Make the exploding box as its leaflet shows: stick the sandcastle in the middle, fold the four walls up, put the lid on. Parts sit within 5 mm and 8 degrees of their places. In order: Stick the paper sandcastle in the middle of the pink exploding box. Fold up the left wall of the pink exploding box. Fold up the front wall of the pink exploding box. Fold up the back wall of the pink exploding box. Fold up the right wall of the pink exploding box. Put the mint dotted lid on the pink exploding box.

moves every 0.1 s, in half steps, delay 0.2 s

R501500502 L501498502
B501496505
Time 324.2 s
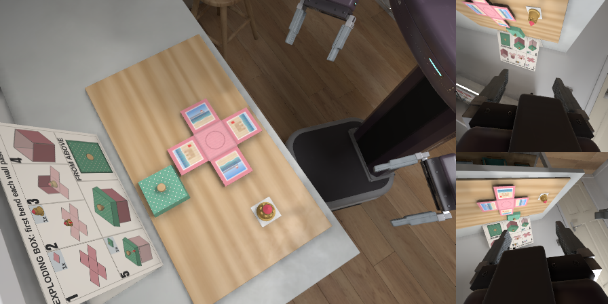C569 R546644364465565433580483442094e568538404 L574646283408538487519513403094e628570249

B504485518
B509472534
B513460549
R492500511 B516451559
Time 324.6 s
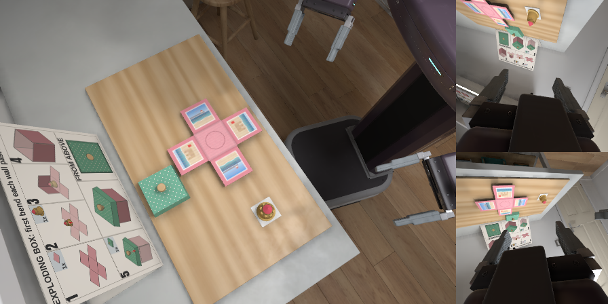C569 R545644363467565432582484445094e565538405 L576646283409538484523514404094e629570251

B518447564
B518447565
B516452560
B513460549
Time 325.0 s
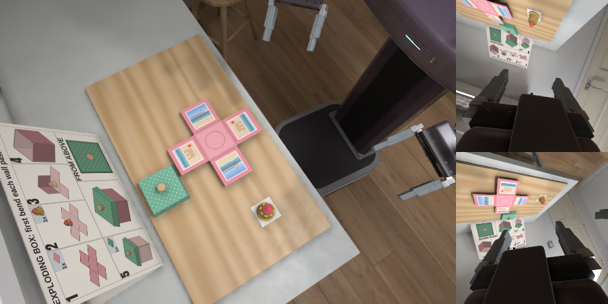C569 R533644368480565426590483460094e548538411 L578646295413538467540513409094e636570270

B509471535
B505485519
hold
hold
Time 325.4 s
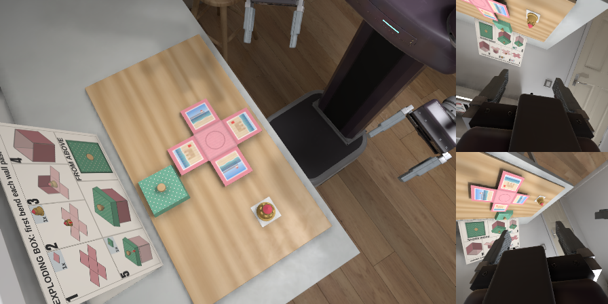C569 R524644369490565424595483473094e532538413 L578646302419538456552513415094e641570288

hold
hold
hold
hold
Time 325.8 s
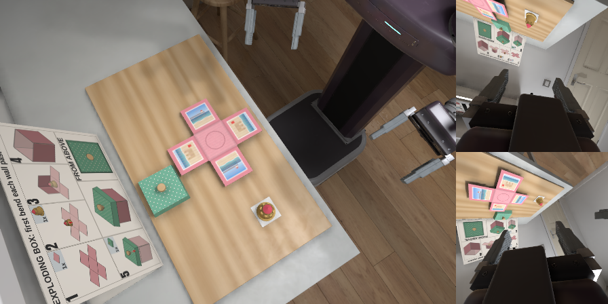C569 R525644367490565425595483473094e531538413 L580646301419538456552514416094e641570288

hold
hold
hold
R502500504
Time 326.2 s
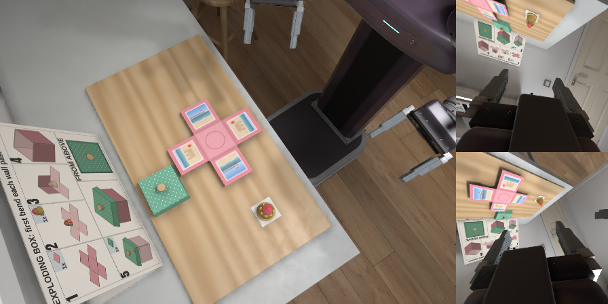C569 R524644368490565425595483473094e531538413 L579646302419538456552513416094e641569288

R509506509504496498500 L498502501494506496500
R520512513508490494496 L496506500486512489497
R533522522515486490500 L493510499473520482500
R546530533522480487495 L487516497463530476496
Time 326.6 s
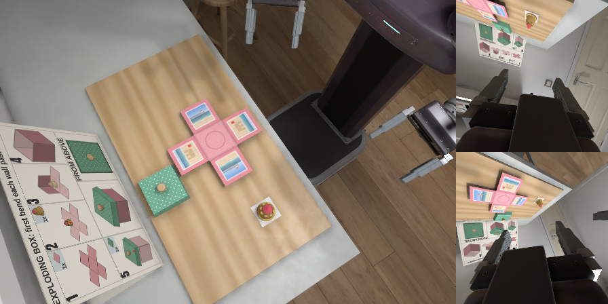C569 R526645369492567426595483475094e531538413 L579646301418538457550509414094e641569288

R560542557535470485500 L487520495455538473500
R563552582547460486494 L486520494450540471500
R550552605554456491500 L483520493450542471500
R525546617556454501493 L483520493448542472495
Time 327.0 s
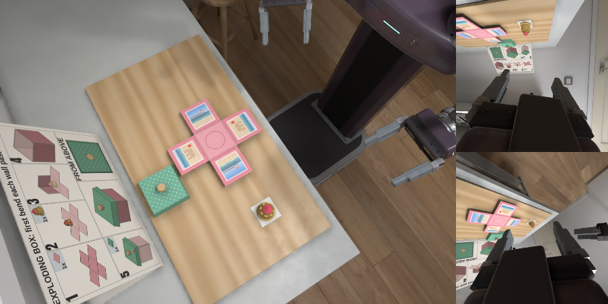C569 R537653378512581442597477489079e528538412 L576650300416542465526475407089e635568287

R487538618554454514500 L482518491447542475500
R452530611550452524492 L481516489448544477500
R417518593545454536500 L481514489448544477500
R385508570537454547493 L481514489446542477495
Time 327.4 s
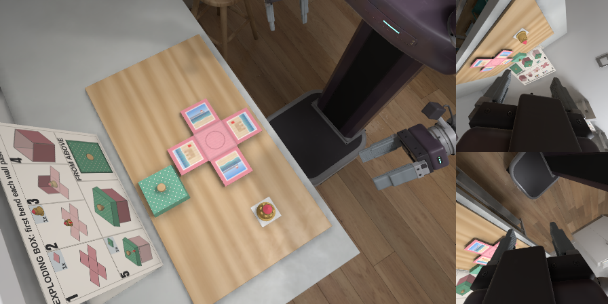C569 R539663402521596483597481513064e524538411 L572655298415546475489438423084e626565287

R367498537524456553500 L479512488446542480500
R359488508513458554493 L479512488448542481500
R373480483504464549500 L479508488454538485500
R392478467496470542500e538520514 L479506488460534486500e483494502
